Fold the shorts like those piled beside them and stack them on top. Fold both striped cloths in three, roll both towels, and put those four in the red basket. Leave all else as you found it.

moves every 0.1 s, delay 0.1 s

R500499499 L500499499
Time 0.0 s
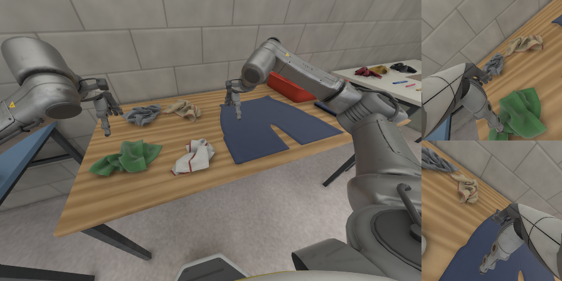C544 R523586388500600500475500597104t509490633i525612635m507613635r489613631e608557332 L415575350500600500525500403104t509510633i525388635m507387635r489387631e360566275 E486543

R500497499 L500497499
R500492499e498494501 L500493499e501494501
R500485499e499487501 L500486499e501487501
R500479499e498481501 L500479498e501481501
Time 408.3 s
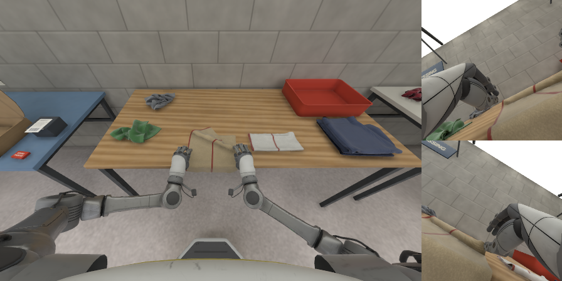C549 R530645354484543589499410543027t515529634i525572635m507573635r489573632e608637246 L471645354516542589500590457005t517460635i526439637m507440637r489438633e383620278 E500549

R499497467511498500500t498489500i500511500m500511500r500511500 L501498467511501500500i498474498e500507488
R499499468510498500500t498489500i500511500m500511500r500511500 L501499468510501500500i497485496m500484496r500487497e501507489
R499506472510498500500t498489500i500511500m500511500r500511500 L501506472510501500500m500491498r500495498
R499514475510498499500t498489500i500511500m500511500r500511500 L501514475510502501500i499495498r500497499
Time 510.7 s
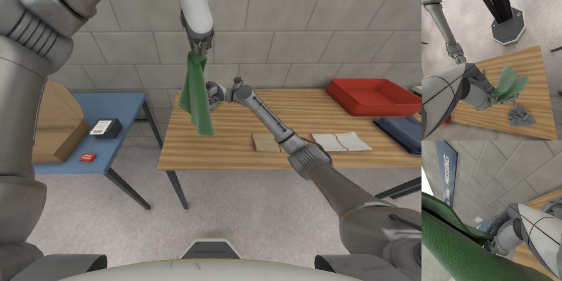C549 R480588396406509468468500595021t515532634i525569636m507569636r489570631e583605315 L486538380487572568453435560000t518453632i519436636m506440635r489445631e414519326 E500549

Rt501505500i500494500 Lt503473486
Rt501505500i500494500m500494500r500495500 Lt503473486
Rt501505500i500494500m500494500r500495500 Lt503473486
Rt501504500i500494500m500494500r500495500 Lt503473486
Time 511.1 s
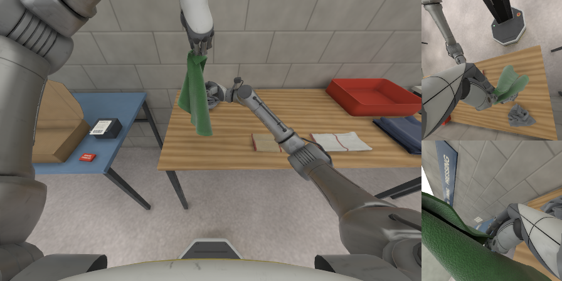C549 R480588396406509468468500595009t516537634i525562636m507563636r489565631e583605315 L486538380487572568453435560000t518453632i519436636m506440635r489445631e414519326 E500549

Rt501504500i500493500m500494500r500495500 Lt503473486
Rt501504500i500493499m500494499r500495500 Lt503473486
Rt501505500i500493498m500494499r500495500 Lt503473486
Rm500493499r500494500 Lt503473486
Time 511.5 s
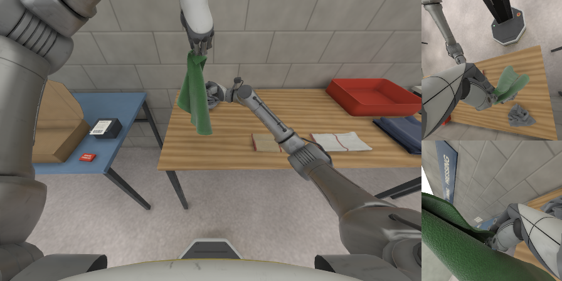C549 R480588396406509468468500595001t517539635i525556636m507558636r489558632e583605315 L486538380487572568453435560000t518453632i519436636m506440635r489445631e414519326 E500549

Rt501507498m500497499r500494500 Lt503473486
Rt503522492i497488496m499492496 Lt503473486
Rt504534485i495482492m499488493 Lt503473486
Rt505540481i494479490m499486493 Lt503473486
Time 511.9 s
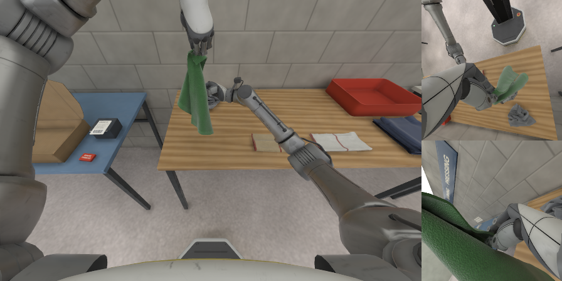C549 R480588396406509468468500595000t517540635i526554636m507557637r489552632e583605315 L486538380487572568453435560000t518453632i519436636m506440635r489445631e414519326 E500549

Rt505539481 Lt503473486
Rt505539481i495479490 Lt503473486
Rt505539481 Lt503473486
Rt505539481 Lt503473486
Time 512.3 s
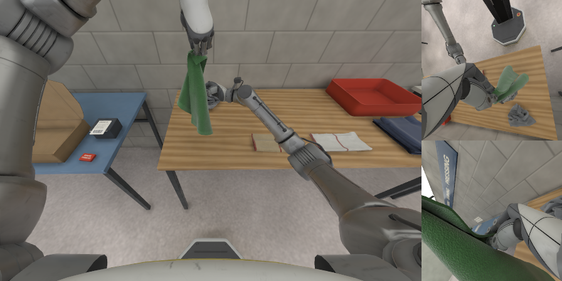C549 R480587396406509468468500595000t517540635i525553635m510557637r489552632e583605315 L486538380487572568453435560000t518453632i519436636m506440635r489445631e414519326 E500549

Rt505540481i494480490 Lt503473486
Rt505540481 Lt503473486
Rt505540481 Lt503473486
Rt505540481 Lt503473486
Rt505540481 Lt503473486
Rt505540481 Lt503473486
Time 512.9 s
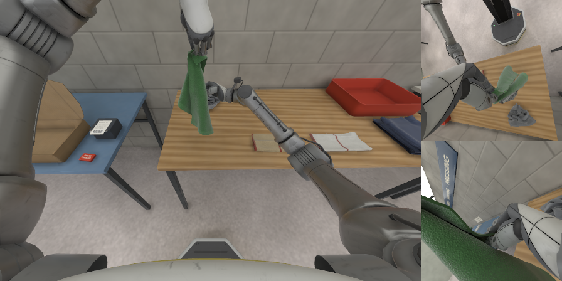C549 R480587396406509468468500595000t517540635i525552635m510557637r489552632e583605315 L486538380487572568453435560000t518453632i519436636m506440635r489445631e414519326 E500549

Rt505540481m495485493 Lt503473486
Rt505540481 Lt503473486
Rt505539481m497485492 Lt503473486
Rt505538481 Lt503473486
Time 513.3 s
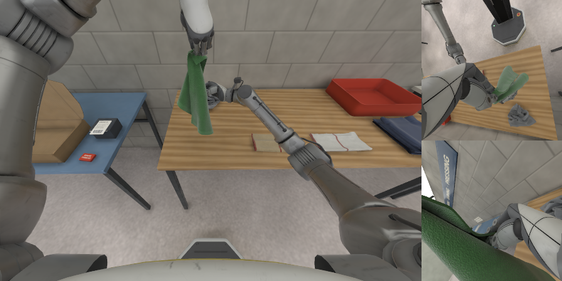C549 R480587396406509468468500595000t517542635i526553635m504553636r489552632e583605315 L486538380487572568453435560000t518453632i519436636m506440635r489445631e414519326 E500549

Rt505538481 Lt503473486
Rt505538481 Lt503473486
Rt505538481 Lt503473486
Rt505538481 Lt503473486
Rt505538481 Lt503473486
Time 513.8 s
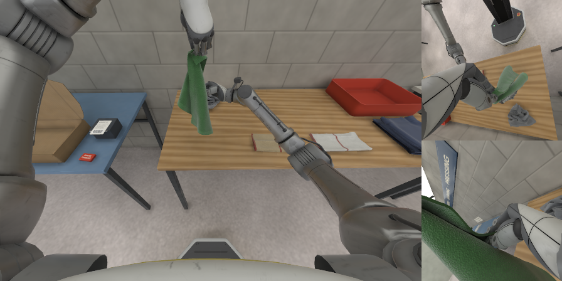C549 R480587396406509468468500595000t517543635i526553636m504552636r489551631e583605315 L486538380487572568453435560000t518453632i519436636m506440635r489445631e414519326 E500549

Rt505538481 Lt503473486
Rt505538481 Lt503473486
R501499499t505538481 Lt503473486
R507497500501500499500t505538481 Lt503473486
R515495502501500496500t505538481 Lt503473486
R520494503502500495500t505538481 Lt503473486
R522494503502500495500t505538481 Lt503473486
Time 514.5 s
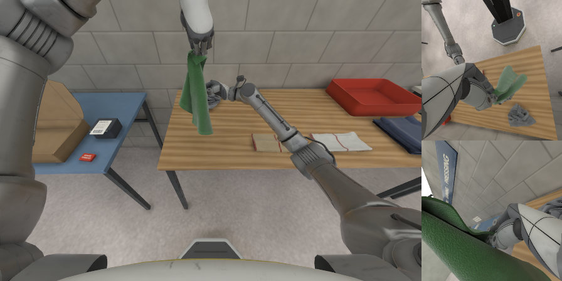C549 R484587397406513469468500595000t517543635i526553636m504553636r489551631e585604315 L486538380487572568453435560000t518453632i519436636m506440635r489445631e414519326 E500549

R521494503502500494500t505538481 Lt503473486
R521493503502500494500t505538481 Lt503473486
R521490498503501492500t505538481 Lt503473486
R523486493504503489500t505537481 Lt503473486
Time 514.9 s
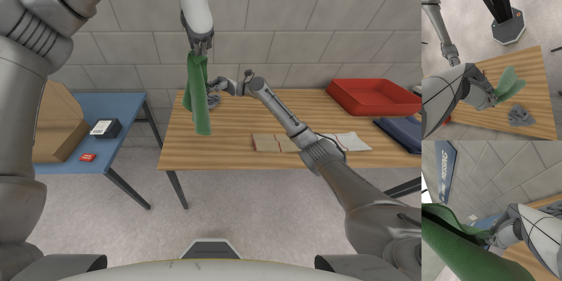C549 R493585398407521469469500595000t517543635i526553636m504553636r489551631e591600315 L486538380487572568453435560000t518453632i519436636m506440635r489445631e414519326 E500549

R523483490505504487500t505537481e530476498 Lt503473486
R523482489505505486500t505537481e529475498 Lt503473486
R523482490505505486500t505537481 Lt503473486
R522483490505504486500t505537481 Lt503473486
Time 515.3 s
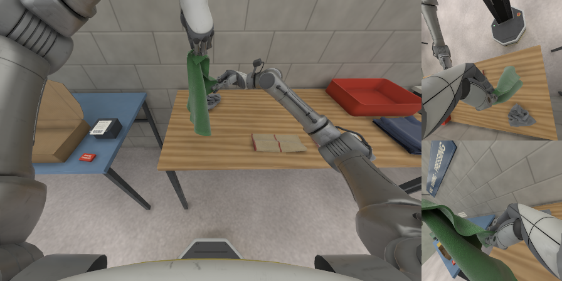C549 R503579395411540477475499597000t517543635i526554636m504553636r489551631e603591314 L486538380487572568453435560000t518453632i519436636m506440635r489445631e414519327 E500549

R515488493504503491500t505537481 Lt503473486
R506494496502501496500t505537481 Lt503473486
Rt505537481 Lt503473486
Rt505537481 Lt503473486
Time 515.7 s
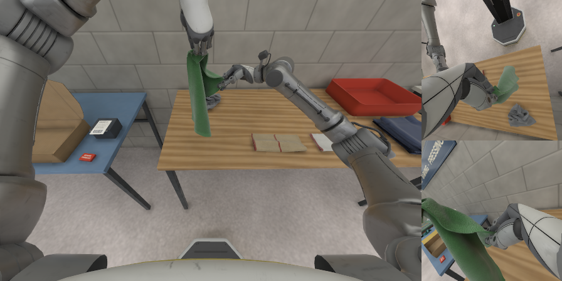C549 R509576394415550483478497598000t517543635i526554636m504553636r489551631e609585313 L486538380487572568453435560000t518453632i519436636m506440635r489445631e414519327 E500549

Rt505537481 Lt503473486
Rt505537481 Lt503473486
Rt505537481 Lt503473486
Rt505537481 Lt503473486
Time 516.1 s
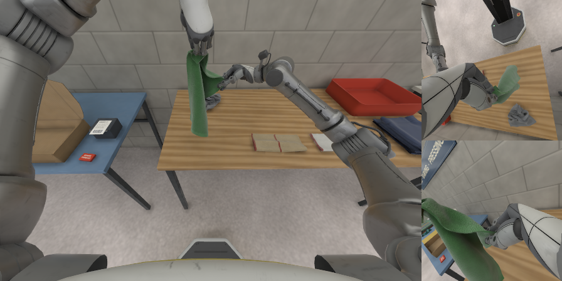C549 R509576394415550482478497597000t517543635i526554636m504553636r489551631e609585313 L486538380487572568453435560000t518453632i519436636m506440635r489445631e414519326 E500549

R499499499t505537481 Lt503473486
Rt505537481 Lt503473486
Rt505537481 Lt503473486
Rt505537481 Lt503473486
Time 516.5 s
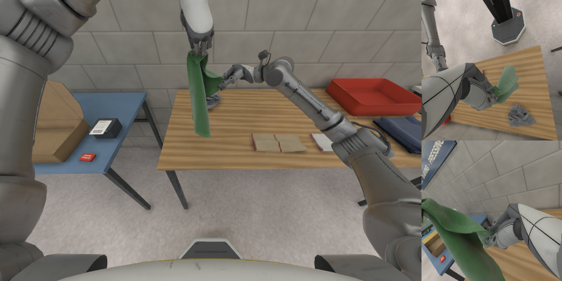C549 R508576394415550482478497597000t517543635i526554636m504553636r489551631e609585313 L486538380487572568453435560000t518453632i519436636m506440635r489445631e414519326 E500549

Rt505537481 Lt503473486
Rt505537481 Lt503473486
Rt505537481 Lt503473486
Rt505537481 Lt503473486
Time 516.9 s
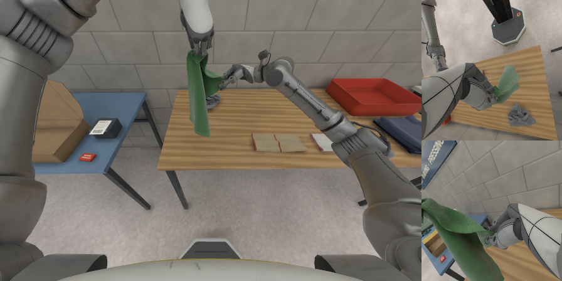C549 R508576394415550482478497597000t517543635i526554636m504553636r489551631e609585313 L486538380487572568453435560000t518453632i519436636m506440635r489445631e414519326 E500549

Rt505537481 Lt503473486
Rt505537481 Lt503473486
Rt505537481 Lt503473486
Rt505537481 Lt503473486
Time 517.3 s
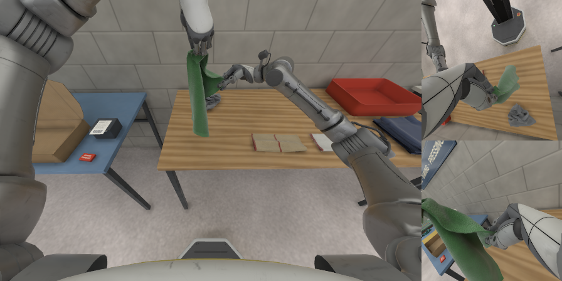C549 R508576394415550482478497597000t517543635i526554636m504553636r489551631e609585313 L486538380487572568453435560000t518453632i519436636m506440635r489445631e414519326 E500549

Rt505537481 Lt503473486
Rt505537481 Lt503473486
Rt505537481 Lt503473486
Rt505537481 Lt503473486
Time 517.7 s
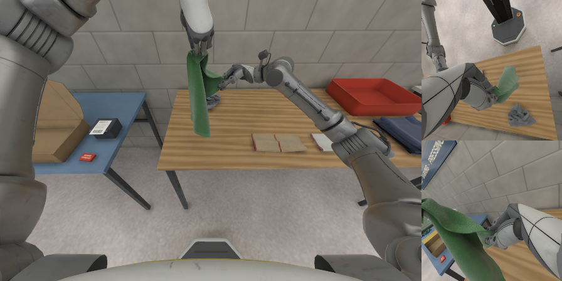C549 R508576394415550482478497597000t517543635i526554636m504553636r489551631e609585313 L486538380487572568453435560000t518453632i519436636m506440635r489445631e414519326 E500549

Rt505537481 Lt503473486
Rt505537481 Lt503473486
Rt505537481 Lt503473486
Rt505537481 Lt503473486
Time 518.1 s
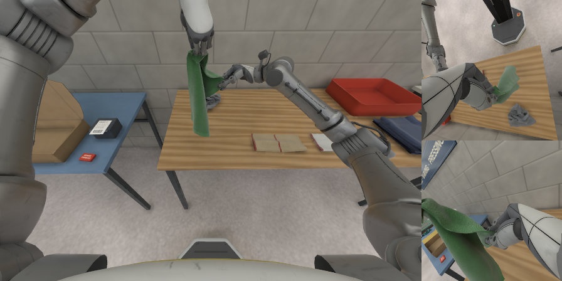C549 R508576394415550482478497597000t517543635i526554636m504553636r489551631e609585313 L486538380487572568453435560000t518453632i519436636m506440635r489445631e414519326 E500549

Rt505537481 Lt503473486
Rt505537481 Lt503473486
Rt505537481 Lt503473486
Rt505537481 Lt503473486
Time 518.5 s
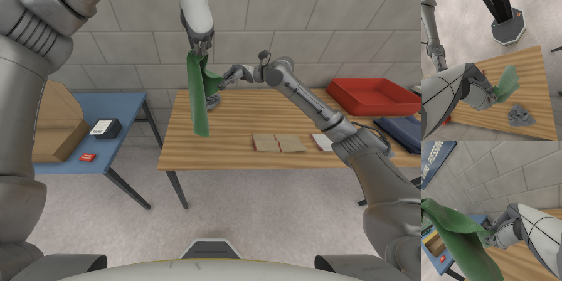C549 R508576394415550482478497597000t517543635i526554636m504553636r489551631e609585313 L486538380487572568453435560000t518453632i519436636m506440635r489445631e414519326 E500549

Rt505537481 Lt503473486
Rt505537481 Lt503473486
Rt505537481 Lt503473486
Rt505537481 Lt503473486
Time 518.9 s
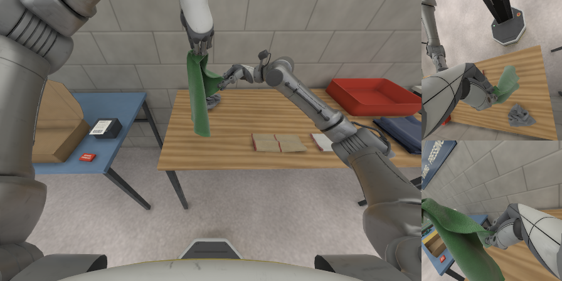C549 R508576394415550482478497597000t517543635i526554636m504553636r489551631e609585313 L486538380487572568453435560000t518453632i519436636m506440635r489445631e414519326 E500549

Rt505537481 Lt503473486
Rt505537481 Lt503473486
Rt505537481 Lt503473486
Rt505537481 Lt503473486
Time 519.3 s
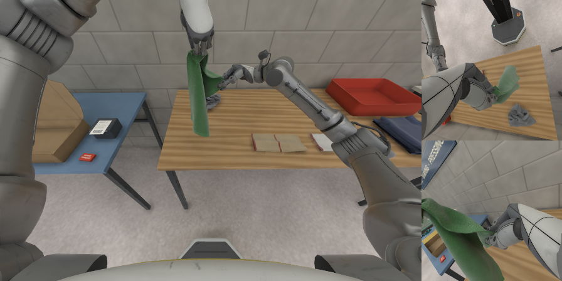C549 R508576394415550482478497597000t517543635i526554636m504553636r489551631e609585313 L486538380487572568453435560000t518453632i519436636m506440635r489445631e414519326 E500549

Rt505537481 Lt503473486
R502496497501501497500t505537481 L496501498500502500500t503473486
R507492494503502491500t505537481 L492504496500504500500t503473486
R511489492505503487500t505537481 L488506495499505500500t503473486
R511489491505504486500t505537481 L487507495499505500500t503473486
R511488491505504486500t505537481 L488508496498505500500t503473486
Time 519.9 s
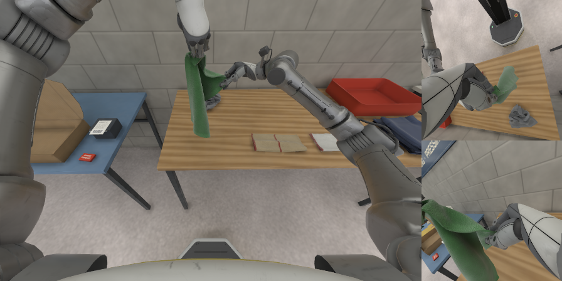C549 R511574392420559486480496598000t517543635i526554636m504553635r489551631e612581312 L483540379490573568456436563000t518453632i519436636m506440635r489445631e411521326 E500549

R511487491505503486500t505537481 L488509497498505500500t503473486e490506498
R509486491506503486500t505537481 L489510497499506501500t503473486
R509486491505503486500t505537481 L490510496499506501500t503473486
R508485490505503486500t505537481 L491511497498505500500t503474486
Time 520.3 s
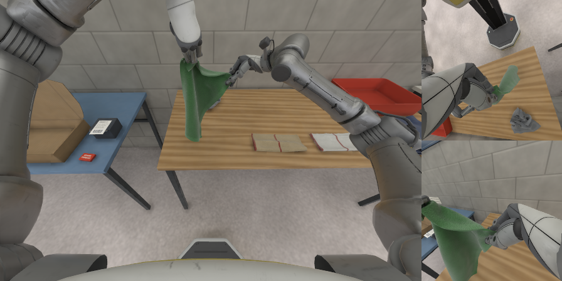C549 R517570390433574496484492598000t517543635i526554636m504553635r489551631e616573312 L479544379495574567461437567000t518452632i519436636m506440635r489445631e406523325 E500549

R507485490505504486500t505537481 L492512497498505500500t503474486
R505484490505504486500t505537481 L493512498499505500500t503474486
R505484490505503486500t505537481 L493512498499506501500t503474486
R504484489505503486500t505537481 L494513498499506501500t503474486
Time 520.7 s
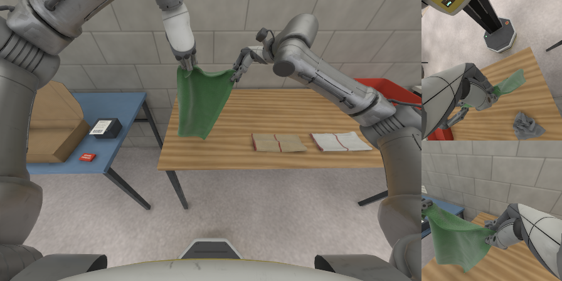C549 R521564386449586505488487598000t517543635i526554636m504553635r489551631e617564314 L476549378500575566467438571000t518452632i519436636m506440635r489445631e402527324 E500549

R502483489505503486500t505537481 L496514498499505500500t503474486
R501483489505504486500t505537481 L497514499499505500500t503474486
R501483489505504486500t505537481 L497514499498505500500t503474486
R501487491504502489500t505537481 L498511498499504500500t503474486
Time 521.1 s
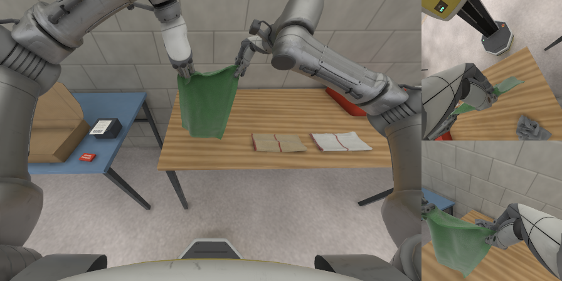C549 R523558383467593514489482598000t517543635i526554636m504553635r489551631e615555316 L474555378505576564473439574000t518452632i519436636m506440635r489445631e400531324 E500549

Rt505537481 Lt503474486
Rt505537481 Lt503474486
R500499498500500500500t505537481 Lt503474486
Rt505537481 Lt503474486
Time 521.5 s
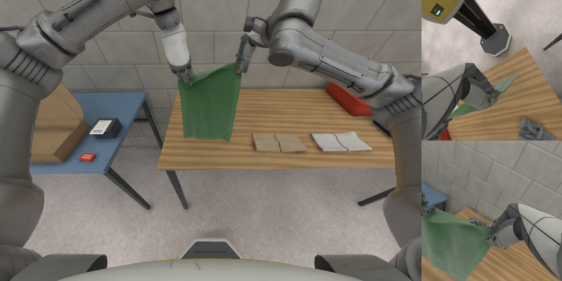C549 R524555381477596518489479597000t517543635i526554636m504553635r489551631e614550317 L474558378507577563475440576000t518452632i519436636m506440635r489445631e399533324 E500549

Rt505537481 L500499499t503474486
Rt505537481 Lt503474486
R500499499t505537481 Lt503474486
Rt505537481 Lt503474486
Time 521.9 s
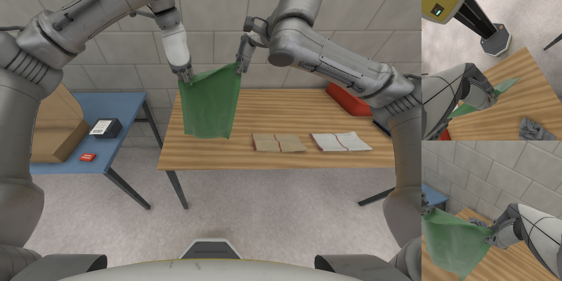C549 R524555381477596518490479597000t517543635i526554636m504553635r489551631e614550317 L474558378507577563475440576000t518452632i519436636m506440635r489445631e399533324 E500549

Rt505537481 Lt503474486
Rt505537481 Lt503474486
Rt505537481 Lt503474486
Rt505537481 Lt503474486
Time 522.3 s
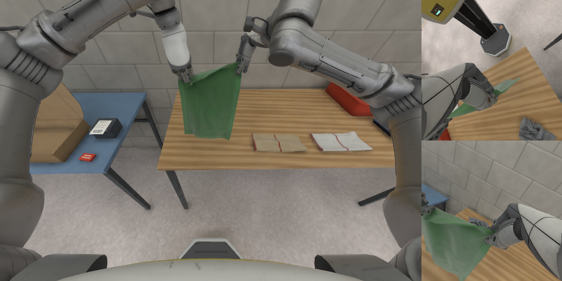C549 R524555381477596518489479597000t517543635i526554636m504553635r489551631e614550317 L474558378507577563475440576000t518452632i519436636m506440635r489445631e399533324 E500549

Rt505537481 Lt503474486
Rt505537481 Lt503474486
Rt505537481 Lt503474486
Rt505537481 Lt503474486
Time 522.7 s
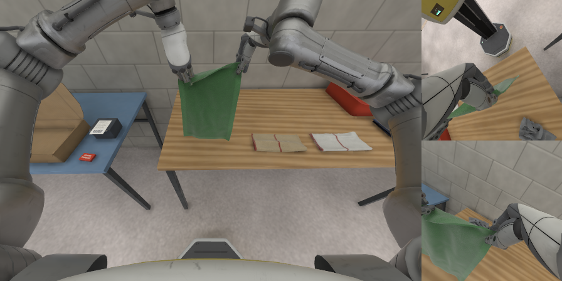C549 R524555381477596518490479597000t517543635i526554636m504553635r489551631e614550317 L474558378507577563475440576000t518452632i519436636m506440635r489445631e399533324 E500549

Rt505537481 Lt503474486
Rt505537481 Lt503474486
Rt505537481 Lt503474486
Rt505537481 Lt503474486
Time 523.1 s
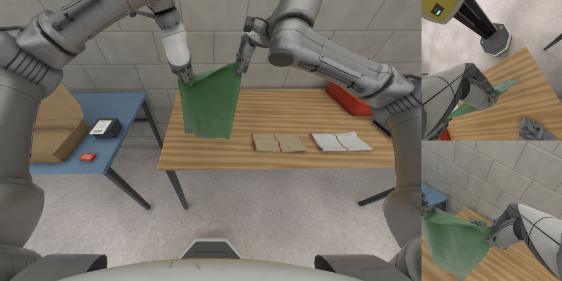C549 R524555381477596518490479597000t517543635i526554636m504553635r489551631e614550317 L474558378507577563475440576000t518452632i519436636m506440635r489445631e399533324 E500549

Rt505537481 Lt503474486
Rt505537481 Lt503474486
Rt505537481 Lt503474486
Rt505537481 Lt503474486
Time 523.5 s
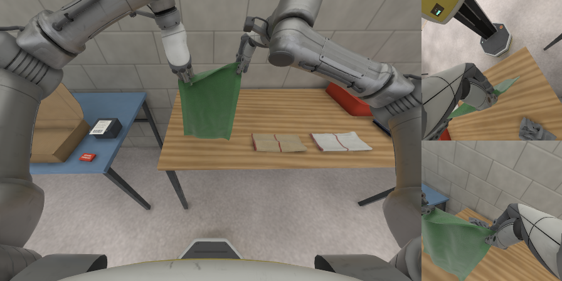C549 R524555381477596518490479597000t517543635i526554636m504553635r489551631e614550317 L474558378507577563475440576000t518452632i519436636m506440635r489445631e399533324 E500549

Rt505537481 Lt503474486
Rt505537481 Lt503474486
Rt505537481 Lt503474486
Rt505537481 Lt503474486
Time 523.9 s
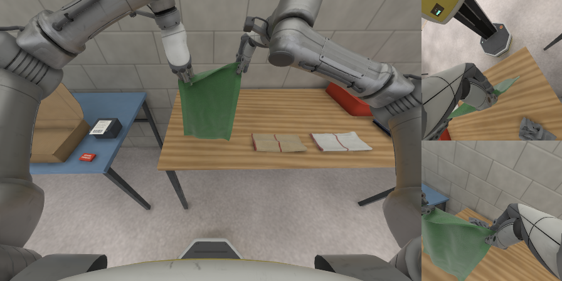C549 R524555381477596518490479597000t517543635i526554636m504553635r489551631e614550317 L474558378507577563475440576000t518452632i519436636m506440635r489445631e399533324 E500549

Rt505537481 Lt503474486
Rt505537481 Lt503474486
Rt505537481 Lt503474486
Rt505537481 Lt503474486
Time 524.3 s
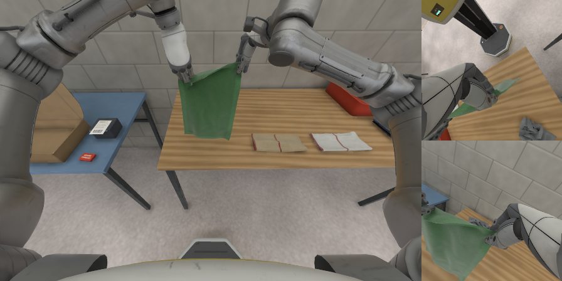C549 R524555381477596518490479597000t517543635i526554636m504553635r489551631e614550317 L474558378507577563475440576000t518452632i519436636m506440635r489445631e399533324 E500549

Rt505537481 Lt503474486
Rt505537481 Lt503474486
Rt505537481 Lt503474486
Rt505537481 Lt503474486
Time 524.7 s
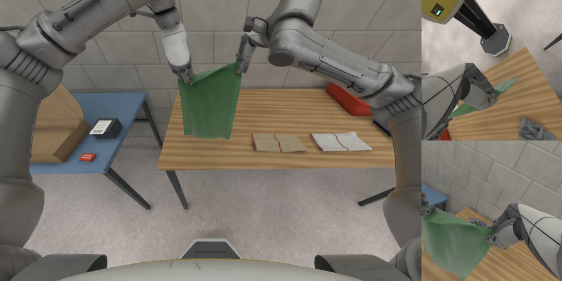C549 R524555381477596518490479597000t517543635i526554636m504553635r489551631e614550317 L474558378507577563475440576000t518452632i519436636m506440635r489445631e399533324 E500549

Rt505537481 Lt503474486
Rt505537481 Lt503474486
Rt505537481 Lt503474486
Rt505537481 Lt503474486
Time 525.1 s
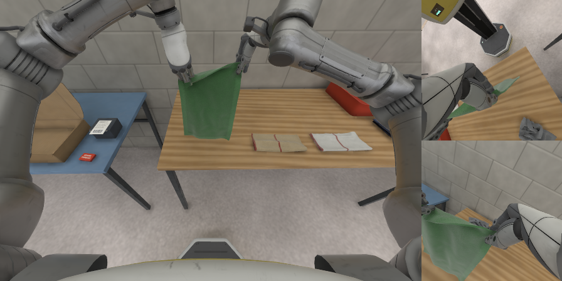C549 R524555381477596518490479597000t517543635i526554636m504553635r489551631e614550317 L474558378507577563475440576000t518452632i519436636m506440635r489445631e399533324 E500549

Rt505537481 Lt503474486
Rt505537481 Lt503474486
Rt505537481 Lt503474486
Rt505537481 Lt503474486
Rt505537481 Lt503474486
Rt505537481 Lt503474486
Rt505537481 Lt503474486
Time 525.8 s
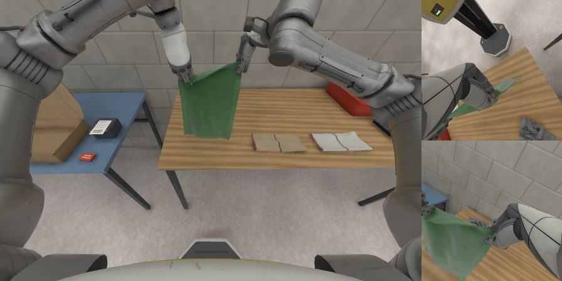C549 R524555381477596518490479597000t517543635i526554636m504553635r489551631e614550317 L474558378507577563475440576000t518452632i519436636m506440635r489445631e399533324 E500549

Rt505537481 Lt503474486
R500501491499499501500t505537481 L500503491t503474486
R501505479496496503500t505537481 L500508479t503474486
R501507470494494504500t505537481 L500511470t503474486
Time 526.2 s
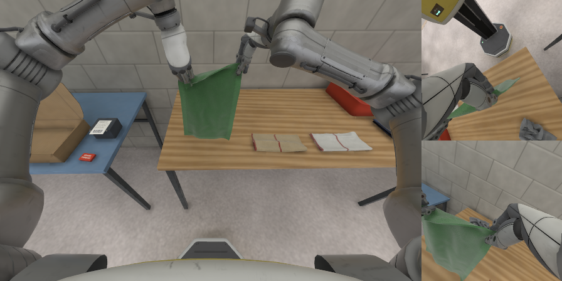C549 R524556379476596516489480597000t517543635i526554636m504553635r489551631e615550316 L474559376507577563475440576000t518452632i519436636m506440635r489445631e399533324 E500549

R501508467494494505500t505537481e515505488 L500512468t503474486
R502508468494494505500t505537481e516505486 L500512468t503474486
R502509469494493505500t505537481e515506486 L500513469t503474486
R502509469494493505500t505537481 L500513469t503474486
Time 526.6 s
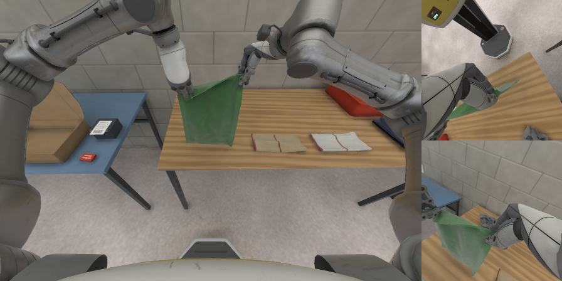C549 R524561366468595506481487597000t517543635i526554636m504552635r489551631e621554311 L475565363507576564475439575000t518452632i519436636m506440635r489445631e393537322 E500549

R501509468493494505500t505537481 L500514469t503474486
R501506469493493504500t505537481 L500509469t503474486
R500504469493492503500t505537481 L500506468t503474486
R500502469493491503500t505537481 L500503468t503474486
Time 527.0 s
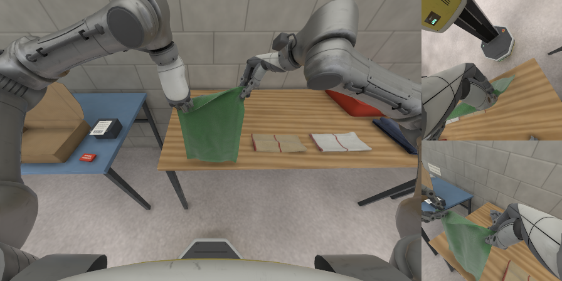C549 R525564353462592495472494596000t517543635i526554636m504552635r489551631e628556305 L475570351507576564475439575000t518452632i519436636m506440635r489445631e389538319 E500549

R500501468492491503500t505537481 L500501467t503474486e494495495
R501501469492492503500t505537481 L499501468t503474486
R500501469492492502500t505537481 L500501468t503474486
R500509477494493502500t505537481 L500509476t503474486
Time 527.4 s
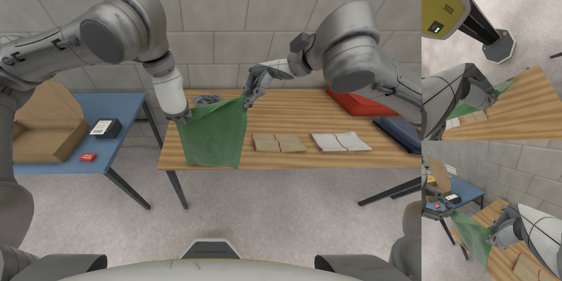C549 R525564340460589481462503592000t517544635i526554636m504552635r489551631e632555300 L475571338507577564475439575000t518452632i519436636m506440635r489445631e386536317 E500549

R500523489t505537481 L499523488t503474486
R500533498t505537481 L499534497t503474486
R499536500t505536481 L500536500t503474486
R499535499t505536481 L499536499499501500500t503474486
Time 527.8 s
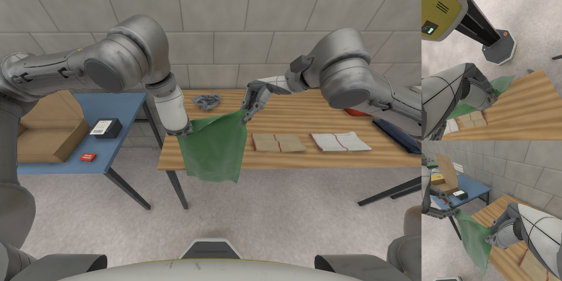C549 R525574336459588475457506590000t517544635i526554636m504552635r489551631e635560296 L475581334507577564475440576000t518452632i519436636m506440635r489445631e385541317 E500549

R500535498t505536481 L499535498t503474486
R500534498500500499500t505536481 L500534498t503474486
R499534499t505536481 L500533499t503474486
R499532500501500498500t505536481 L499532500t503474486
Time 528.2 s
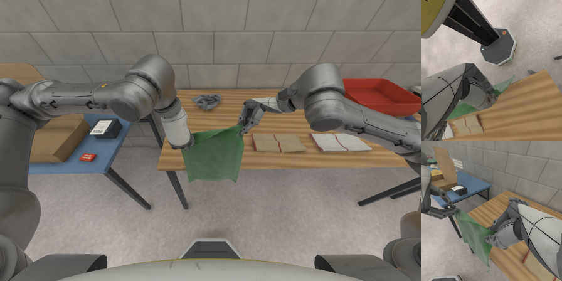C549 R525589336460588475457506590000t517544635i526554636m504552635r489551631e635570293 L475595334507577563476440576000t518452632i519436636m506440635r489445631e384552317 E500549

R499532500t505536481 L499531500t503474486
R499532499501500498500t505536481 L500530500t503474486
R500532499t505536481 L500531499t503474486
R500529504502502498500t505536481 L499528504500500500500t503474486
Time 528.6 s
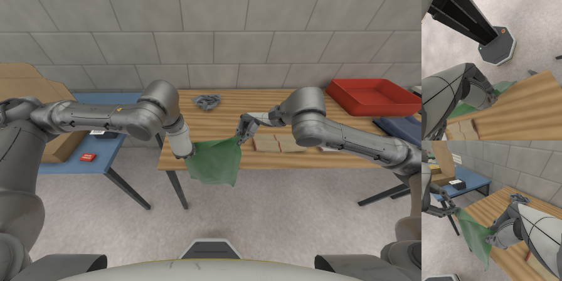C549 R525603336462589476457507590000t517544635i526554636m504552635r489551631e634579291 L475609334507577563476440576000t518452632i519436636m506440635r489445631e384562316 E500549

R499525513504504496500t505536481 L499524511499500500500t503474486
R498523519505505494500t505536481 L499521516498500500500t503474486
R498522521504505494500t505536481 L499520518498501500500t503474486
R499522520504506494500t505536481 L499520518498501499500t503474486
